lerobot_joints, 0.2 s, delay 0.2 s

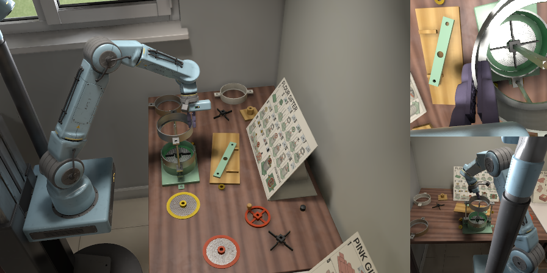R joints -38 31 -13 97 -38 77 -77, 515 167 221, 0 -42 -91, -100 1 0, 3. Torso joints 519. Camera 468 -950 1153, 6 74 -67, 99 -12 -4
{"j1.pos": -37.9, "j2.pos": 30.8, "j3.pos": -13.4, "j4.pos": 97.2, "j5.pos": -38.5, "j6.pos": 76.8, "j7.pos": -76.7, "grip.pos": 5, "t1.pos": 518.5}

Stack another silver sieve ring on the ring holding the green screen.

{"j1.pos": -38.0, "j2.pos": 31.9, "j3.pos": -13.3, "j4.pos": 98.3, "j5.pos": -38.1, "j6.pos": 74.0, "j7.pos": -74.6, "grip.pos": 0, "t1.pos": 518.5}
